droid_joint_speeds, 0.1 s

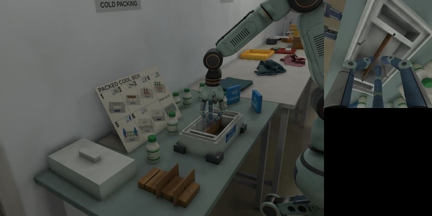R joints -18 4 117 -4 48 19, 365 117 112, 1 1 -100, 100 1 1, 19, tips 0 -18 147, 15 8 146, -15 9 147. Torso joints 147. Base. Camera -36 1012 566, 55 -75 -38, -82 -57 -6

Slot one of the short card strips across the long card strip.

[-0.57, 0.08, -0.14, -0.13, 0.10, 0.64, 0.87, 0.000, 0.000, 0.000, 0.000, 0.000, 0.000, 0.000, 0.000, 0.000, 0.000, 0.000, 0.000, 0.00]
